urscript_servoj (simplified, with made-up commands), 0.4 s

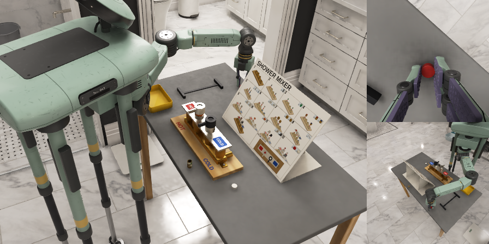R joints -32 99 94 74 81 89 -62, 838 -60 24, 0 0 -100, 34 -94 0, 17. Torso joints 618. Base. Camera -420 -903 1022, 55 54 -64, 70 -71 0
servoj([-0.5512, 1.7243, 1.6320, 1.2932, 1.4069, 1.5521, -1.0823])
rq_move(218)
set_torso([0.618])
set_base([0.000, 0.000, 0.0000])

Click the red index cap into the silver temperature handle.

servoj([-0.6036, 1.7895, 1.5726, 1.4108, 1.3556, 1.5997, -1.0823])
rq_move(227)
set_base([0.000, 0.000, 0.0001])
